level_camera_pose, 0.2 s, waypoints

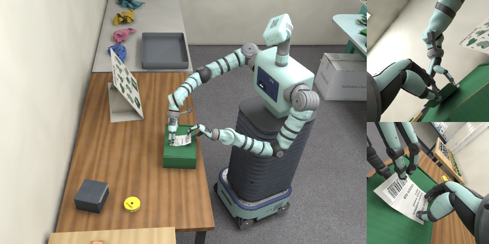R -1 1201 1279, 0 100 -1, -19 -1 -98, 35, tips 13 16 104, 18 64 105, 4 63 105. L 79 1160 1279, -88 47 -1, 47 88 0, 23, tips 12 -4 106, 17 -37 103, 3 -42 104. Base. Camera 1292, 3 65 76, 100 -4 0
R500800570500600499481499402035t500500500i500500500m500500500 L520790570412547499547588500023t500500500i500500500m500500500 B500500500

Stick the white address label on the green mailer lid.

R500801570500600500481500402036i499500500m500501500 Lt501500500
